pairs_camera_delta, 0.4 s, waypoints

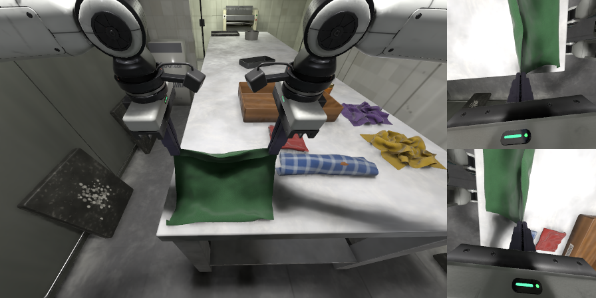R 131 -2 388, 0 58 82, -1 -82 58, 2. L -126 0 386, 0 58 82, 1 82 -58, 2. Base. Head 0 45. Camera 428, 0 -71 -71

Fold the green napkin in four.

R: position x=+0 y=-4 z=+34 rotation rx=+0.3 ry=-0.1 rz=+0.0 grip=-2 | L: position x=-1 y=-5 z=+35 rotation rx=+0.3 ry=+0.0 rz=+0.0 grip=-2 | base forward=+0 left=+0 turn_left=+0.0 | head pan=-0.1 tilt=+0.0
